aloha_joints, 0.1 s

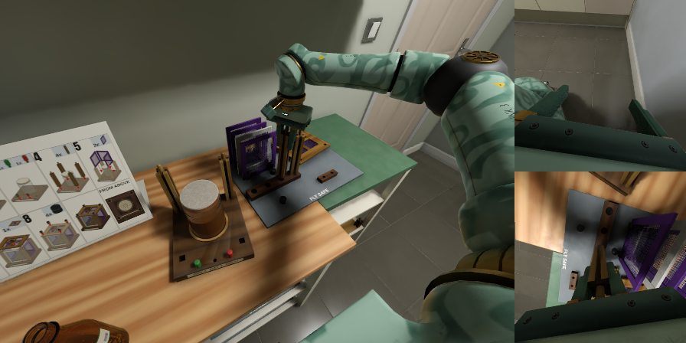R joints 111 51 -105 87 -114 102 -119, 539 -326 1001, 0 0 -100, 85 53 0, 26. L joints -5 26 -55 40 70 -64 17, -97 336 468, -71 -1 -71, 12 98 -13, 110. Torso joints 311. Base. Head -27 44. Camera 150 -37 1350, 64 -32 -70, -45 -89 0
[-0.088, 0.446, -0.955, 0.700, 1.220, -1.111, 0.300, 1.00, 1.934, 0.888, -1.838, 1.518, -1.982, 1.788, -2.080, 0.23, 0.311, 0.000, 0.000, 0.000, -0.465, 0.773]

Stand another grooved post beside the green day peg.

[-0.088, 0.445, -0.955, 0.699, 1.221, -1.111, 0.299, 1.00, 1.963, 0.885, -1.830, 1.556, -1.983, 1.823, -2.030, 0.00, 0.311, 0.000, 0.000, 0.000, -0.464, 0.772]
